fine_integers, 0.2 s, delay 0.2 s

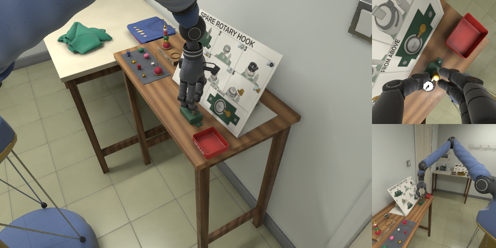R 440 -695 87, -2 0 -100, -98 20 2, 18, tips 0 -21 176, 15 20 178, -15 20 178. Base. Camera -296 -925 738, 67 24 -70, 30 -95 -4
44030,-69540,8744,19751,-24189,-186,1846,0,-2114,17621,1517,1982,17806,-1517,1981,17806,0,0,0

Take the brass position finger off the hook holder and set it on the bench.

44034,-69546,8739,19752,-24192,-187,843,0,-1714,17621,1517,1482,17806,-1517,1481,17806,-23,0,4
